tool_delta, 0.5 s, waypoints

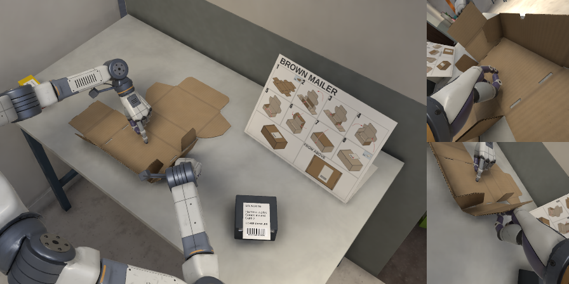R -87 1152 743, 0 100 1, 5 -1 100, 0, tips 32 78 94, 29 110 122, 6 40 64, -10 38 59, -22 38 54. L -259 1211 1012, 1 100 -1, -66 2 75, 0, tips 32 -79 95, 29 -112 120, 5 -40 64, -10 -38 59, -22 -37 55. Base. Camera 1219, 0 79 62, 100 0 0

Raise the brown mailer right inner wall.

R545555460500500464500t501500500i500500500m500500500r500500500l500500501 L503510527488500500500t500500500i497534506m500500500r500500500l500500500
